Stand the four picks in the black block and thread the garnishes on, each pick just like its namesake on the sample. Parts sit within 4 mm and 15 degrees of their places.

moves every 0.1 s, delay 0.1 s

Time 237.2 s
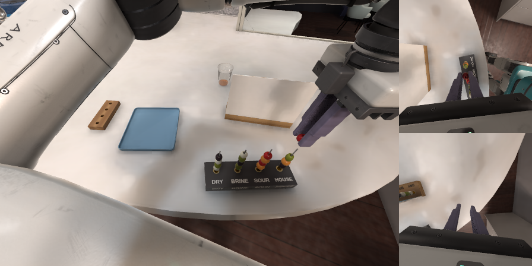C550 R638568321500600500583500444030e612509250 L558566300499600500498500400019e484503304 E520551

L502500499
hold
hold
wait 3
L501506500
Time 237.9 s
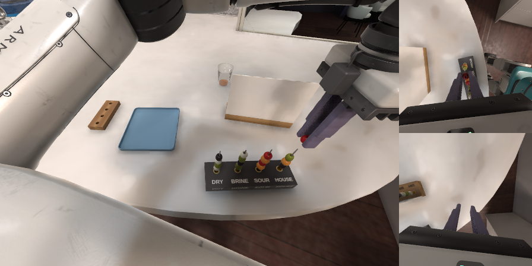C550 R638568321500600500583500444030e612509250 L559566299500600500497500400019e484503304 E520551

L502511501
L502516501
L502517501
L501515500501500500500
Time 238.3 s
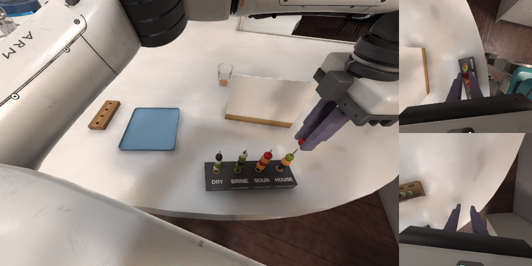C550 R638568321500600500583500444030e612509250 L560571300500600499497499400019e485506305 E520551

L500513500
L500514500
L500516500
L500514500
